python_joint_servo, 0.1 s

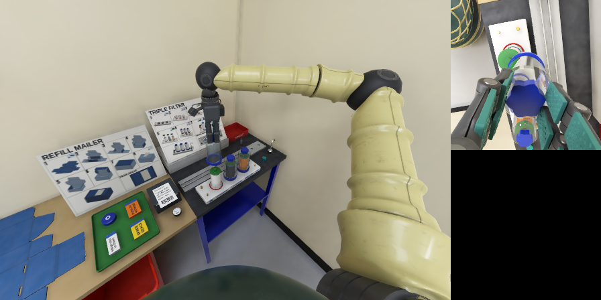R joints 116 43 80 111 110 91 -18, 660 -123 1112, 1 0 -100, 100 -9 1, 39. Torso joints 606. Base. Head -16 39. Camera 132 -24 1466, 75 -22 -63, -28 -96 0
arm.servo_j([2.024, 0.751, 1.397, 1.943, 1.916, 1.582, -0.311])
arm.gripper.move(0.039)
torso.move(0.606)
base.move(0.000, 0.000, 0.000)
head.move(-0.286, 0.679)

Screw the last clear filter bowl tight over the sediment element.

arm.servo_j([1.998, 0.770, 1.444, 2.014, 1.918, 1.599, -0.579])
arm.gripper.move(0.026)
